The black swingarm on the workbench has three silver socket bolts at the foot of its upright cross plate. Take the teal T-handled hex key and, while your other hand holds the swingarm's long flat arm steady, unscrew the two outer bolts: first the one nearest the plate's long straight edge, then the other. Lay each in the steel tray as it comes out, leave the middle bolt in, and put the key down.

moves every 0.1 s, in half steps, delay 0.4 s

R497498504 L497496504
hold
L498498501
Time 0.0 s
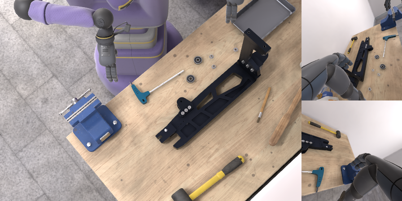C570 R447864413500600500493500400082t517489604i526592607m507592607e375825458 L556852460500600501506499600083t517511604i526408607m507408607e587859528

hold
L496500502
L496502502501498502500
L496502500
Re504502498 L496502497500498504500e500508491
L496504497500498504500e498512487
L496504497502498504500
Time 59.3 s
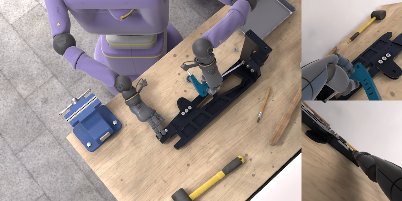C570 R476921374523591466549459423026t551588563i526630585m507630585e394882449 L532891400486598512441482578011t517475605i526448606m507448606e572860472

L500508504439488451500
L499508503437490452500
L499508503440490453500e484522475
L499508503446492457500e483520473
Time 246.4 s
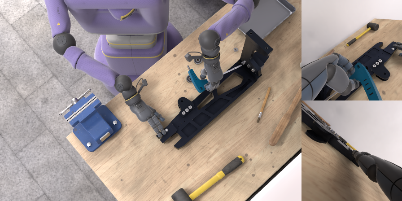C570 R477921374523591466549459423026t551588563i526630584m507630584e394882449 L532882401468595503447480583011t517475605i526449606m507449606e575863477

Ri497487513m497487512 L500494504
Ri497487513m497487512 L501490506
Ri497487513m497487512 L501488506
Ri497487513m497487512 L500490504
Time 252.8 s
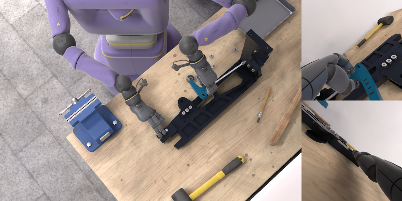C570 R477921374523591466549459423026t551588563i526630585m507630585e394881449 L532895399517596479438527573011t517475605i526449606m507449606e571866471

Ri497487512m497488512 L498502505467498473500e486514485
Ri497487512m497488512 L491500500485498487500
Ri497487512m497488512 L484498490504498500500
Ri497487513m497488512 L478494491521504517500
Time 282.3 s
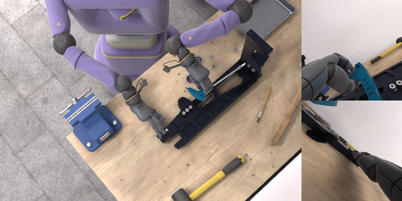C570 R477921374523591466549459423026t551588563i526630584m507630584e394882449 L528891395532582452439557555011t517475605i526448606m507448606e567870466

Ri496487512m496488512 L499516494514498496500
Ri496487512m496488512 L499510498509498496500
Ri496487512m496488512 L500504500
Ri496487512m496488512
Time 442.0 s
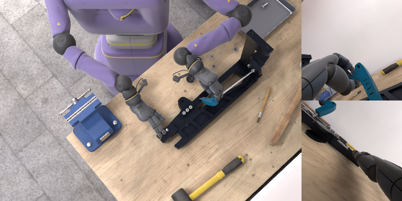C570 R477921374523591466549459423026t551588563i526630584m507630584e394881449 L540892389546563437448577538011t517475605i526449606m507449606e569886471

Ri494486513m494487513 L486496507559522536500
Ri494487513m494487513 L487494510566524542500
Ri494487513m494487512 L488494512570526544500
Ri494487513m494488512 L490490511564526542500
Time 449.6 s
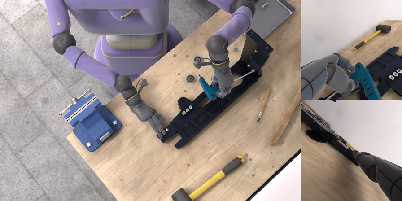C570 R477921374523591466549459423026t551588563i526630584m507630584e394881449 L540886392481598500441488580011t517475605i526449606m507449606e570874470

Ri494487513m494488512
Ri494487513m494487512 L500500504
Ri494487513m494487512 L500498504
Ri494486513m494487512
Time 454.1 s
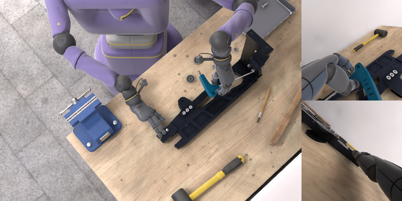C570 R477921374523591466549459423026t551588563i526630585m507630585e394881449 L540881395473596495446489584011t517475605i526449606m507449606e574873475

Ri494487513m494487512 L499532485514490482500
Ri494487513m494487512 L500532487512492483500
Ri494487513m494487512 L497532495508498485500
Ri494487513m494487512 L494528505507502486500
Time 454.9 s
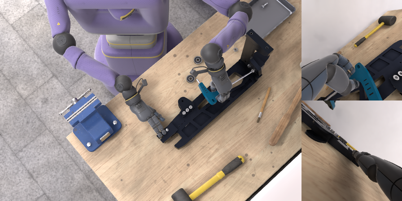C570 R477921374523591466549459423026t551588563i526630585m507630585e394881449 L540891391489599505439489579011t517475605i526449606m507449606e568875467

Ri494487513m494487512 L502500504499500498500
Ri494487513m494487512 L498504505489500492500
Ri494487513m493487512 L496508506476500483500
Ri494487513m493487512 L496502506458496473500
Ri494487513m493487512 L500494504444490467500e521510530
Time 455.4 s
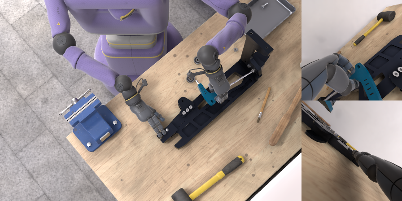C570 R477921374523591466549459423026t551588563i526630585m507630585e394881449 L539892391492600506439491579011t517475605i526449606m507449606e568875467

Ri494487513m493488512 L502490504434486463500
Ri494487513m493488512 L501492502433484461500
Ri494487513m493487512 L501494502435484462500
Ri494486513m493487512 L500496500441486464500
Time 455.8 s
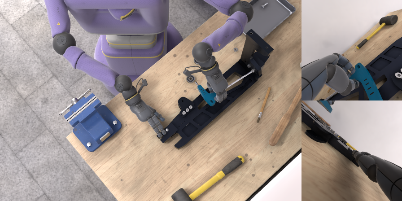C570 R477921374523591466549459423026t551588563i526630585m507630585e394881449 L539893391507598483438517577011t517475605i526449606m507449606e572878472

Ri494486513m493487512 L498496501455488470500
Ri494487513m493487512 L497498504471492481500
Ri494487513m493487512 L496502502491496491500
Ri494487513m493488512 L496508497507498497500e495496489
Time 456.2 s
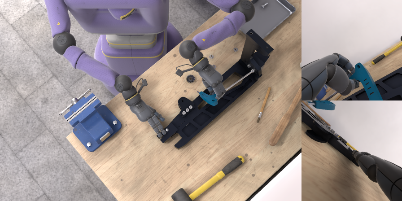C570 R477921374523591466549459423026t551588563i526630585m507630585e394881449 L540891390538570440444569545011t517475605i526449606m507449606e572883473

Ri494487513m493487512 L493504494511500499500
Ri494486513m493487513 L491500495505500502500
Ri494486513m493487513 L491496495502500504500
Ri494486513m493487513 L492492497500502504500
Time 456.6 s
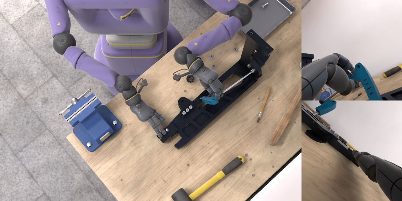C570 R477921374523591466549459423026t551588563i526630584m507630584e394881449 L540892390547561436449578536011t517475605i526449606m507449606e570885472

Ri494486513m493487513 L488492499515508513500
Ri494486513m493487513 L485496501535514523500
Ri494486513m493487513 L485496505551518533500
Ri494486513m493487513 L485496510560522538500
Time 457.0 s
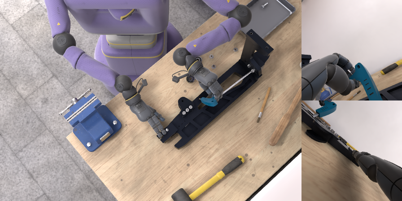C570 R477921374523591466549459423026t551588563i526630584m507630584e394881449 L539892389546563437447576538011t517475605i526449606m507449606e569885470

Ri494486513m493487513 L487494510566526542500
Ri494486514m493487513 L490494511570526544500e498468492
Ri494486514m493487513 L491490513562524541500
Ri494486514m493487513 L496488511544518532500
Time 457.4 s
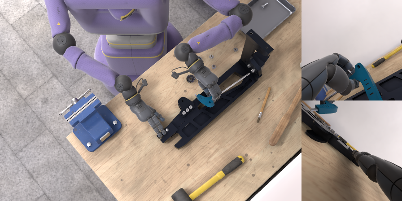C570 R477921374523591466549459423026t551588563i526630584m507630584e394881449 L536892390526585454441551562011t517475605i526449606m507449606e571881471

Ri494486513m493487513 L508484507523508525500
Ri494486513m493487512 L520472504502498523500
Ri493487513m493487512 L525464501492494521500
Ri494486513m493487512 L527466501489492519500
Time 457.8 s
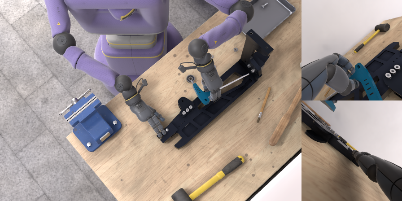C570 R477921374523591466549459423026t551588563i526630585m507630585e394881449 L533891393491600500448496585011t517475605i526449606m507449606e570875469

Ri494486513m493487512 L520474499491494513500t505463481
Ri494486513m493487512 L511486504494496507500
Ri494487513m493487512 L504492503
Ri494487513m493487512 L502496504
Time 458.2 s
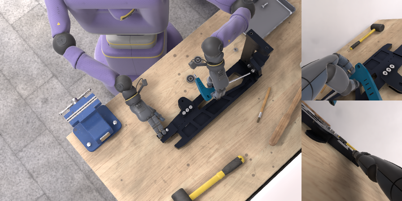C570 R477921374523591466549459423026t551588563i526630585m507630585e394881449 L537885394477597499447489584011t517475605i526449606m507449606e573874473

Ri494487512m493488512 L500494504
Ri493487513m493487512 L501492506
Ri493487513m493487512 L501490506
Ri493487513m493487512 L501488506
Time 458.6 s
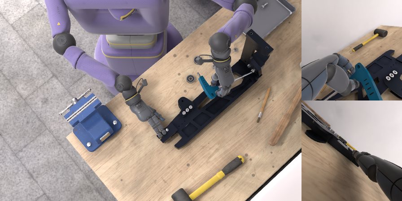C570 R477921374523591466549459423026t551588563i526630585m507630585e394881449 L540883394472596495446489583011t517475605i526449606m507449606e574874475

Ri493487513m493487512 L500492504502498499500
Ri493487513m493487512 L497498499503498496500
Ri493487513m493487512 L497510493507496492500
Ri493487513m493487512 L497522488512494488500
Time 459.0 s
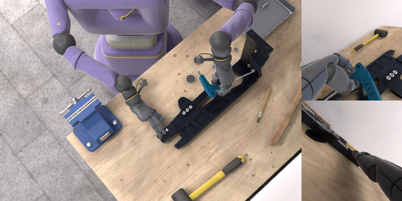C570 R477921374523591466549459423026t551588563i526630585m507630585e394881449 L540881395472596495446489583011t517475605i526449606m507449606e574873475

Ri493487513m493487512 L498530486513492485500
Ri493487513m493487512 L499532485512490483500
Ri493487513m493487512 L499532489510492484500
Ri493487513m493487512 L497530499507498483500
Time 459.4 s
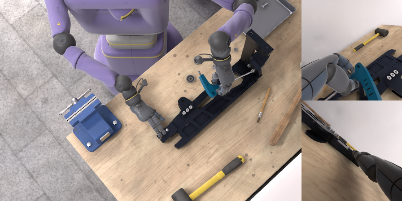C570 R477921374523591466549459423026t551588563i526630585m507630585e394881449 L540884393477597499443488582011t517475605i526449606m507449606e572873472

Ri493487513m493487512 L494522505505502487500
Ri493487513m493487512 L496510506503502492500
Ri493487513m493487512
Ri493487513m493487512
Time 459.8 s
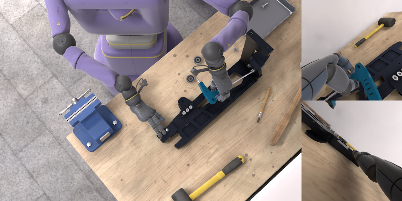C570 R477921374523591466549459423026t551588563i526630585m507630585e394881449 L540890391487599504439489578011t517475605i526449606m507449606e568875467

Ri493487513m493487512
Ri493487513m493487512 L500502504496500495500
Ri493487513m493487512 L498506505485500487500
Ri493487513m493487512 L496506506470498479500
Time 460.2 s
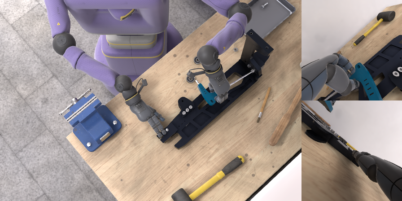C570 R477921374523591466549459423026t551588563i526630585m507630585e394881449 L539892391492600506440491579011t517475605i526449606m507449606e568875467

Ri493487513m493487512 L498498505452492470500
Ri493487513m493487512 L500492504439488465500
Ri493487513m493487512 L502490504434486463500e513516523
Ri493487513m493487512 L501492502433484461500e505520511
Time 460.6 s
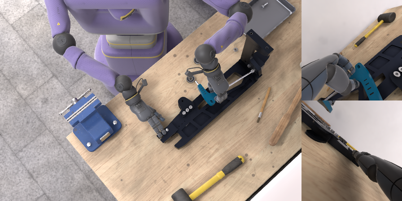C570 R477921374523591466549459423026t551588563i526630585m507630585e394881449 L539893392503599490439510578011t517475605i526449606m507449606e570877469

Ri493487513m493487512 L501494502435484462500
Ri493487513m493487512 L500496500445486469500
Ri493487513m493487512 L498496501460490477500
Ri493487513m493487512 L496500502479494483500
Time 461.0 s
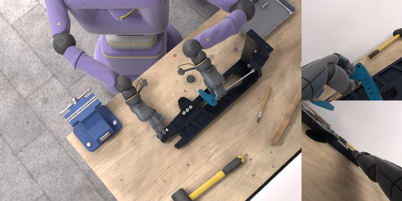C570 R477921374523591466549459423026t551588563i526630585m507630585e394881449 L540892391528583453440554559011t517475605i526449606m507449606e572880474

Ri493487513m493487512 L496506500498496492500
Ri493487513m493487512 L495506498509498500500
Ri493487513m493487512 L493502494510500502500
Ri493487513m493487512 L491498495
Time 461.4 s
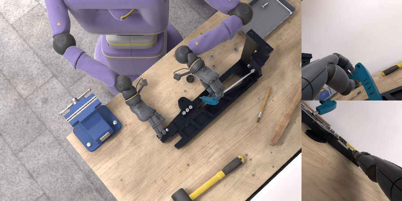C570 R477921374523591466549459423026t551588563i526630585m507630585e394881449 L540891390546559434449579534011t517475605i526449606m507449606e570885472

Ri493487513m493487512 L489494496499502503500
Ri493487513m493487512 L490492498504504509500
Ri493487513m493487512 L486494498524508517500
Ri493487513m493487512 L483496501542514527500
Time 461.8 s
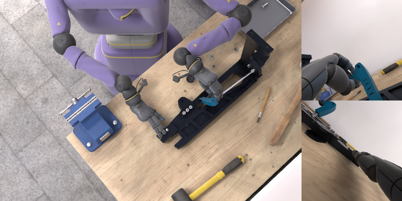C570 R477921374523591466549459423026t551588563i526630585m507630585e394881449 L539892389546563437448576538011t517475605i526449606m507449606e569886471

Ri493487513m493487512 L482496504555522536500e507468501
Ri493487513m493487512 L483496506564524541500e506464499
Ri493487513m493487512 L484494508567526543500
Ri493487513m493488512 L485492510567526543500
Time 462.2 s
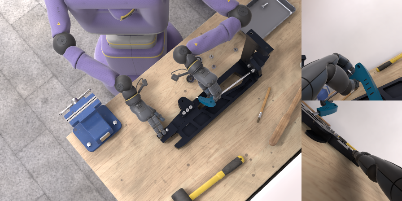C570 R477921374523591466549459423026t551588563i526630585m507630585e394881449 L536892389534577446442563552011t517475605i526449606m507449606e569884470

Ri493487513m493488512 L489492510555522536500
Ri493487513m493487512 L493494508539516526500
Ri493486513m493487513 L496496506522508514500
Ri493486513m493487513
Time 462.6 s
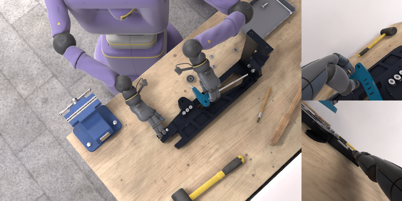C570 R477921374523591466549459423026t551588563i526630584m507630584e394881449 L532892392497600492445505583011t517475605i526449606m507449606e569877469

Ri493487513m493487512
Ri493487513m493487512
Ri493487513m493487512 L500498500
Ri493487513m493487512 L512484503494498507500
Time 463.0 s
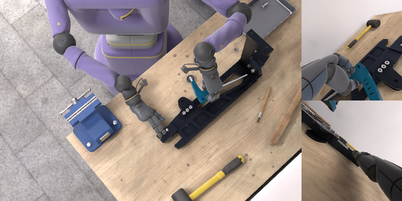C570 R477921374523591466549459423026t551588563i526630585m507630585e394881449 L532891393488599506450489586011t517475605i526449606m507449606e568875467

Ri493486513m493487512 L529466504488492517500
Ri493486513m493487512 L537460504488490521500
Ri493487513m493487512 L535462503488492521500
Ri493487513m493488512 L521474503493494512500
Ri493487513m493488512 L511488504
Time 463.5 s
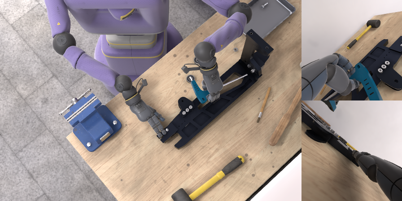C570 R477921374523591466549459423026t551588563i526630585m507630585e394881449 L533889393484599503449489585011t517475605i526449606m507449606e570875470

Ri493487513m493487512
Ri493486513m493487513 L502496504
Ri493486513m493487513 L501494506
Ri493486513m493487512 L501490506
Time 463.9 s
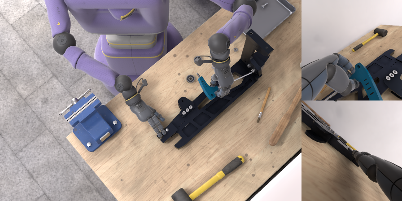C570 R477921374523591466549459423026t551588563i526630584m507630584e394881449 L539883393473596495446489583011t517475605i526449606m507449606e573874474

Ri493486513m493487512 L501488506
Ri493487513m493487512 L500488504
Ri493487513m493487512 L499494503
Ri493487513m493488512 L496502497503498496500
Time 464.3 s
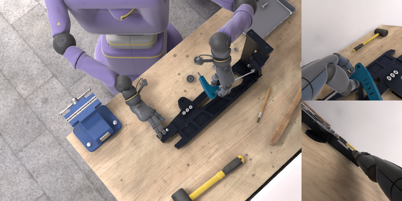C570 R477921374523591466549459423026t551588563i526630585m507630585e394881449 L540882394473596495446489583011t517475605i526449606m507449606e573874474

Ri493487513m493487512 L496514491506494490500
Ri493487513m493487512 L498524486511492486500
Ri493486513m493487513 L499532485515490484500
Ri493486513m493487513 L500534487515490484500
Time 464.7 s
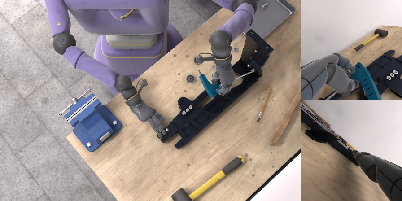C570 R477921374523591466549459423026t551588563i526630584m507630585e394881449 L540881394474596496445489583011t517475605i526449606m507449606e573874474

Ri493486513m493487513 L497532495510496484500
Ri493486513m493487513 L495528503507502483500
Ri493486513m493487513 L494518505
Ri493486513m493487513 L498506505502502495500
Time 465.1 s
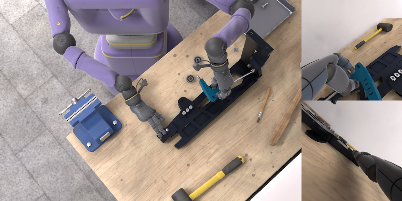C570 R477921374523591466549459423026t551588563i526630584m507630584e394881449 L540887391483598502440488579011t517475605i526449606m507449606e569874468

Ri493486513m493487513 L500500504
Ri493486513m493487513
Ri493486513m493487513
Ri493486513m493487513 L499504503492498493500
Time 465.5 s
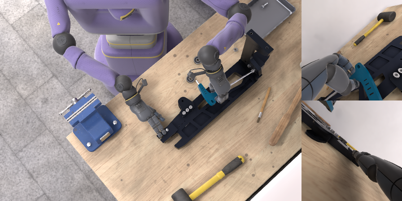C570 R477921374523591466549459423026t551588563i526630584m507630584e394881449 L539892391492599506439490579011t517475605i526449606m507449606e568875467

Ri493486513m493487513 L496508506479498483500e515504517
Ri493486513m493487513 L496504506461496474500
Ri493486513m493487513 L498494505445492469500
Ri493486513m493487513 L500490504436488464500
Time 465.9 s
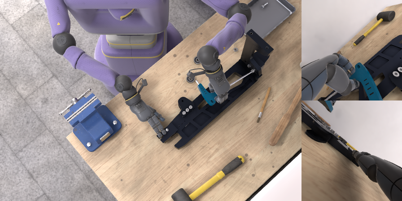C570 R477921374523591466549459423026t551588563i526630584m507630585e394881449 L539893391494600504439493579011t517475605i526449606m507449606e568876467

Ri493486513m493487513 L501490502433484461500
Ri493486513m493487513 L500492500435484462500
Ri493486513m493487513 L500496500441486464500
Ri493486513m493487513 L498496501452488470500
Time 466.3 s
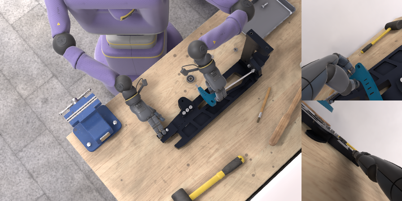C570 R477921374523591466549459423026t551588563i526630584m507630584e394881449 L540892391520591463438541567011t517475605i526449606m507449606e572878473

Ri493486513m493487513 L496496502467490478500
Ri493486513m493487513 L496500502486494489500e491504491
Ri493486513m493487513 L496506497505498496500
Ri493486513m493487513 L494504496511500499500
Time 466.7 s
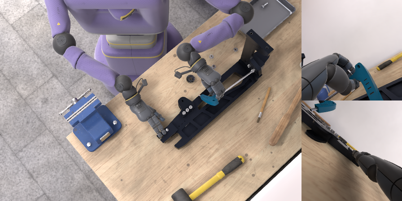C570 R477921374523591466549459423026t551588563i526630584m507630584e394881449 L540891390544563435447576538011t517475605i526449606m507449606e571885473

Ri493486513m493487513 L491502495508500503500
Ri493486513m493487513 L491496495502500504500
Ri493486513m493487513 L491492495499502503500
Ri493486513m493487513 L490492498511506510500
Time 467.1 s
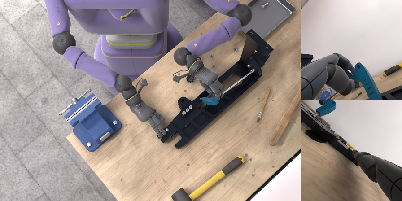C570 R477921374523591466549459423026t551588563i526630585m507630585e394881449 L540892389547562437449577537011t517475605i526449606m507449606e570885471

Ri493486513m493487513 L487496500530512521500
Ri493486513m493487513 L485496505548518530500
Ri493486513m493487513 L484496508560522538500
Ri493486513m493487513 L487494510566524542500
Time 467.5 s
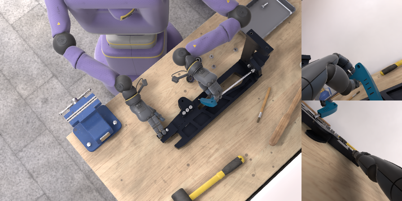C570 R477921374523591466549459423026t551588563i526630585m507630585e394881449 L538892388541569440445571544011t517475605i526449606m507449606e569885470

Ri493486513m493487513 L490494511570526544500e498468492
Ri493486513m493487513 L491490513564526542500
Ri493486513m493487513 L494488512548520535500
Ri493486513m493487512 L504484509526510527500
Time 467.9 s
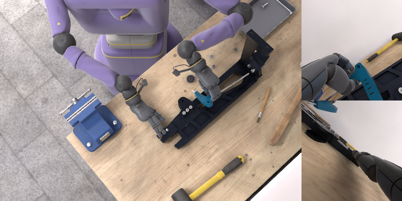C570 R477921374523591466549459423026t551588563i526630585m507630585e394881449 L535892390515593468441535573011t517475605i526449606m507449606e570880471

Ri493486513m493487512 L518474505506500522500
Ri493486513m493487512 L525464501492494521500
Ri493486513m493487512 L527466501489492519500
Ri493487513m493487512 L522472500492492515500
